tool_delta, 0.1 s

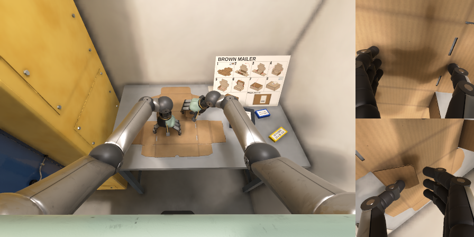R 60 737 580, -44 82 36, -85 -51 14, 32, tips 0 -27 146, 23 22 146, 0 22 146, -23 22 146. L -59 773 465, 0 100 4, -100 0 -8, 119, tips 0 70 145, 23 -68 146, 0 -67 147, -23 -67 147. Base. Head 0 54. Camera 1643, 0 82 58, 100 0 0

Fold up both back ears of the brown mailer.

R489491476510496498501t500500500i500500500m500500500r500500500 L501500489501500500482t500490500i500512500m500511500r500511500 B500500500 E499500
